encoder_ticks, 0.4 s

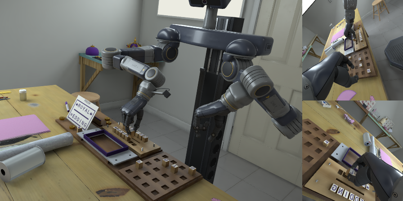R joints 12 81 -97 101 43 -85 93, 464 25 84, 0 0 -100, 100 1 0, 6, tips 15 33 124, 15 62 125, 6 45 64, -10 41 57, -22 41 52. L joints 74 68 -58 91 100 -102 -55, 416 332 184, 0 0 -100, -31 95 0, 13, tips 15 -27 124, 15 -67 126, 7 -44 74, -10 -40 66, -21 -39 59. Torso joints 487. Base. Camera 1062 742 530, -66 -69 -32, -74 66 10
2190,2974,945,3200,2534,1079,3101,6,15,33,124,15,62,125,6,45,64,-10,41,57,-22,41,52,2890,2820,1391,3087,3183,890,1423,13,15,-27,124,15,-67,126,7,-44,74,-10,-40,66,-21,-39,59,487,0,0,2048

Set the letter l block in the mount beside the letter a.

2184,2949,924,3185,2506,1089,3115,0,15,39,122,16,56,124,6,45,64,-10,41,58,-21,41,53,2891,2820,1391,3087,3183,890,1422,13,15,-27,124,15,-66,126,7,-44,74,-10,-41,65,-21,-39,59,487,0,0,2048
